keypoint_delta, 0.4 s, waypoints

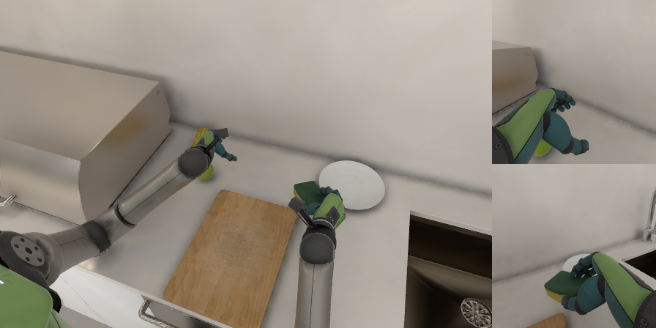R 157 711 554, -25 62 74, 83 -25 49, 41, tips 16 15 125, 21 69 125, 4 74 126, -13 75 122, -28 67 109. L -84 704 755, 54 73 42, 46 16 -88, 74, tips 15 -2 124, 21 -91 125, 4 -91 125, -13 -92 121, -28 -93 108. Camera 814, -3 72 70, 100 4 0

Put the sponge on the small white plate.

R570509540546496525528503494t499505500i500499500m500497499r500499500l500501500 L485494540469508560416513506t500500500i500500500m500500500r500500500l500500500
